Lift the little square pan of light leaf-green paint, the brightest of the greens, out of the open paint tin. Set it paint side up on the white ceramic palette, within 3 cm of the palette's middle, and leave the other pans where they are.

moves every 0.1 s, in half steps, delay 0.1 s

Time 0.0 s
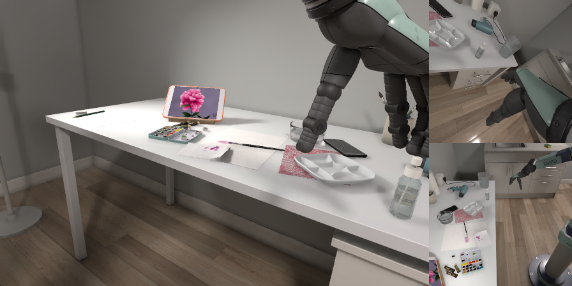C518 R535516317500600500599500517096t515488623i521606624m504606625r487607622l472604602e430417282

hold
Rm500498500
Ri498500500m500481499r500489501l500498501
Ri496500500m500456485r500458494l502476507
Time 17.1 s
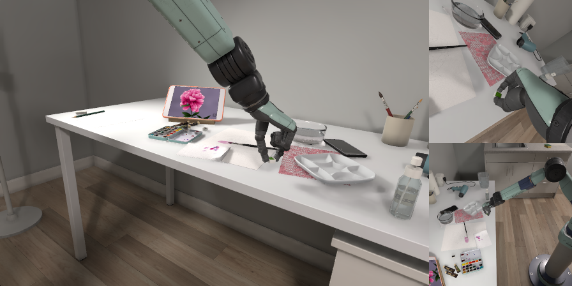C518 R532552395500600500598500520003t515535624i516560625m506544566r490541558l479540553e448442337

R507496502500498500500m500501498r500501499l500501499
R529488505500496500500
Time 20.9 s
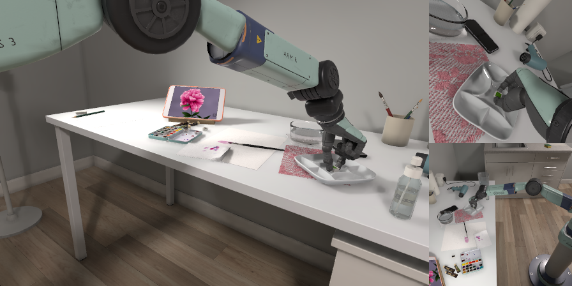C518 R574560403500600500595500533003t515534624i516560625m506545563r490543556l478542551e476483335

Rt500498500i500502500r500499500
Rt500496500i500504500
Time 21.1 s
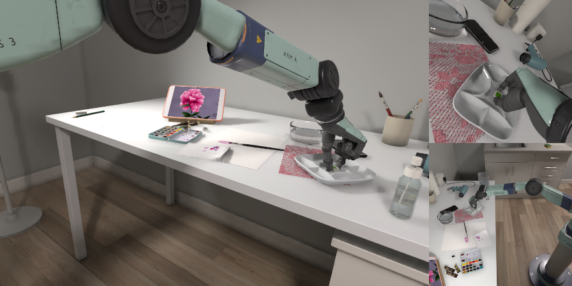C518 R574560403500600500595500533005t515533625i516562625m506545563r490542556l478542551e476483335

R500500500t500496500i500504500
hold
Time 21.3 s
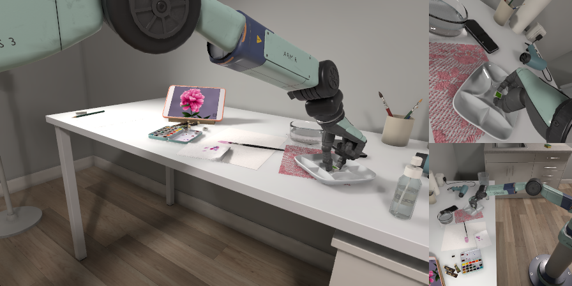C518 R574560403500600500595500533008t515531624i516564625m506545563r490542556l478542551e476483335

Ri499502500
Rt500498500
R500488500t500499500
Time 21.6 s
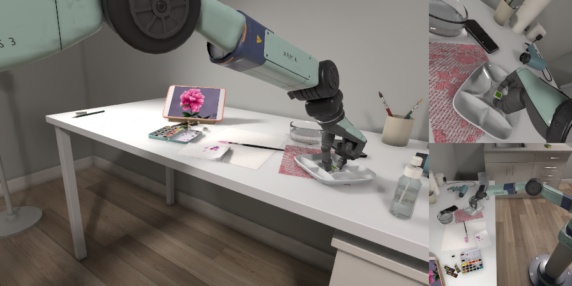C518 R574560403500600500595500533011t515529624i515566625m506545563r490542556l478542551e476483335

R500472500
R499442498i500499500m500500502r500499502l500499501
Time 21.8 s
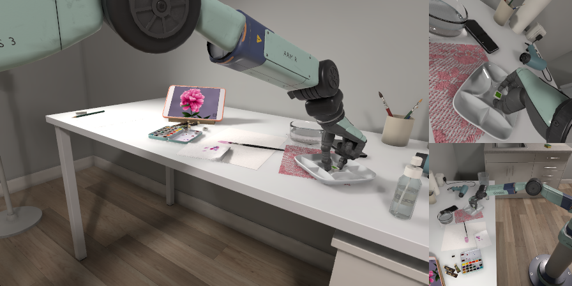C518 R574559403500600500595500533012t515529624i515566625m506545563r490542556l478542551e476482335

R495412497t500499500m500497504r500498503l500499504
R488396492i500499500m500500505r500499506l500499503
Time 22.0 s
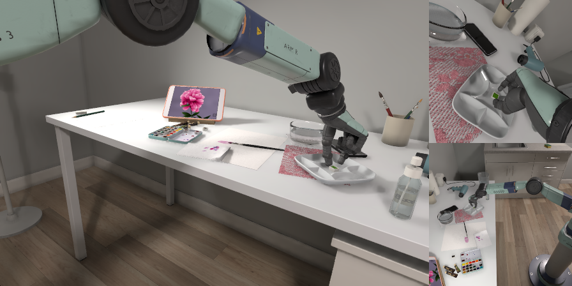C518 R574553403500600500595500533011t515529624i515565625m506544564r490541558l478541553e475478334

R480394488i499500500m500498506l501499505
R480418488i500501500m500502505r500500503l501499504
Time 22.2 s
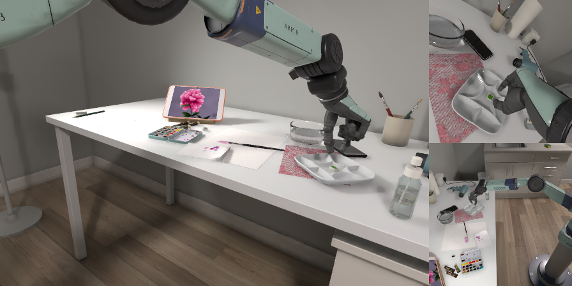C518 R573544402500600500595500533012t515528624i515565625m506544568r490540562l478540555e473472333

R487450493m500500506r500500502l501499504
Rr500500502
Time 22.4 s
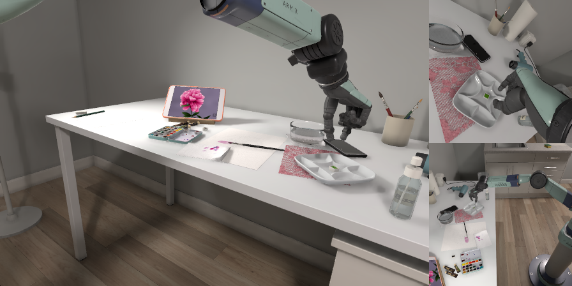C518 R571538402500600500595500533012t515528624i515566625m506544571r490540563l478539558e472468331

R499496498i500499500r500500502
Rm500500502r500500502l500500501
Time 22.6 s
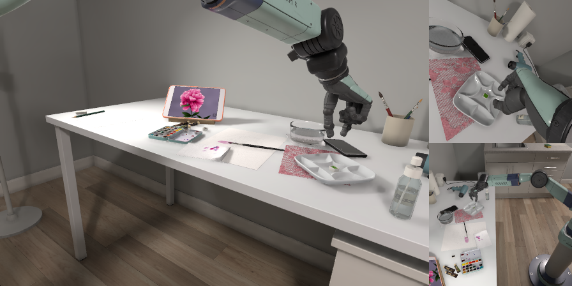C518 R571537402500600500595500533012t515528624i515567625m506543573r490540564l479539559e472467331

Rr500500502
hold
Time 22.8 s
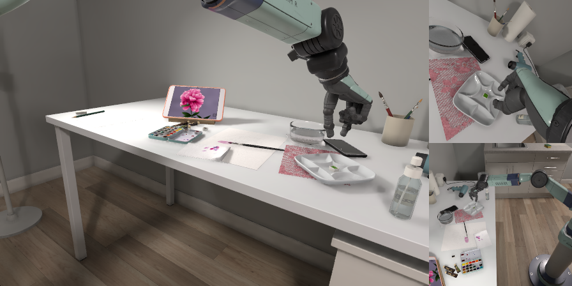C518 R571537401500600500595500533012t515528624i515566626m506543574r490540565l478539559e472467331

hold
hold
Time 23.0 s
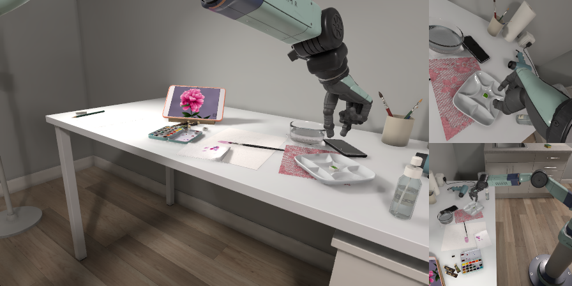C518 R571537401500600500595500533012t515528624i515566626m506543574r490540566l478539560e472467331

hold
hold
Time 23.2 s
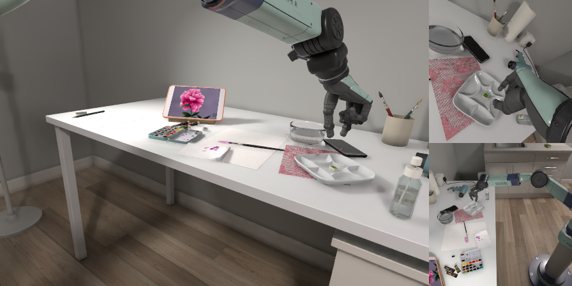C518 R571537401500600500595500533012t515528624i515566626m506543574r490540566l478539560e472467331

hold
hold
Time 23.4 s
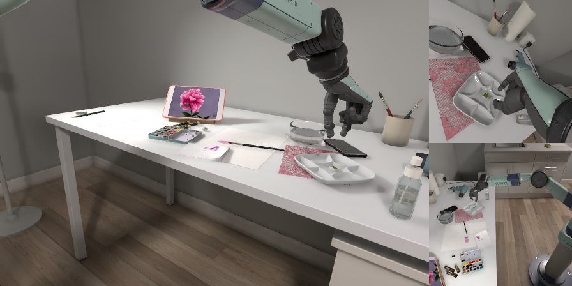C518 R571537401500600500595500533012t515528624i515566626m506543574r490540566l478539560e472467331

done
